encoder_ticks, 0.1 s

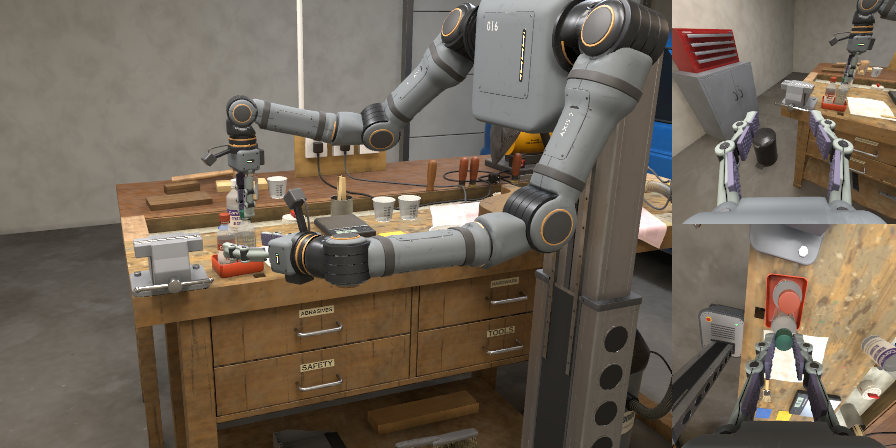R joints 26 33 75 29 -103 159, 523 -442 154, 0 -1 -100, 21 -98 1, 23. L joints 18 -1 73 80 -65 94, 610 5 216, 42 -90 -14, -91 -43 0, 68. Torso joints 929. Camera 823 1019 571, -32 -90 -30, -94 34 0
2340,2420,2901,2378,880,3861,23,2248,2038,2877,2963,1309,3120,68,929

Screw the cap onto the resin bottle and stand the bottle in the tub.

2338,2419,2899,2378,884,3860,14,2249,2038,2876,2963,1309,3120,68,929
